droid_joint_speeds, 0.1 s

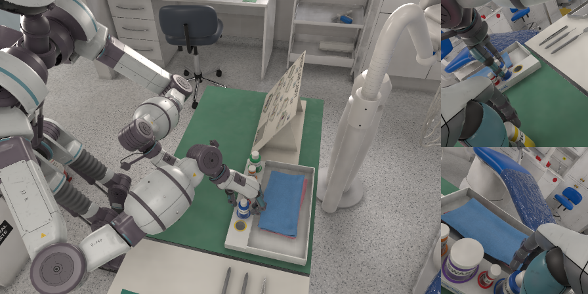R joints 70 48 -57 111 31 -80 62, 730 -208 76, -1 -1 -100, 99 -14 0, 47, tips 22 24 153, 30 91 154, 6 92 155. L joints 68 14 -76 123 11 -106 74, 497 -163 72, 1 0 -100, -99 13 -1, 23, tips 22 -36 153, 30 -79 155, 6 -80 154. Torso joints 475. Base. Camera 768 -817 999, -12 68 -73, 99 12 -4

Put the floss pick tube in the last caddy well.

[0.00, 0.00, 0.00, 0.00, 0.00, 0.00, 0.00, 0.60, 0.000, 0.000, 0.000, 0.000, 0.000, 0.000, 0.000, 0.000, 0.000, 0.00, 0.00, 0.00, 0.00, 0.00, 0.00, 0.00, 0.93, 0.000, 0.000, 0.000, 0.000, 0.000, 0.000, 0.000, 0.000, 0.000, 0.000, 0.000, 0.000, 0.00]
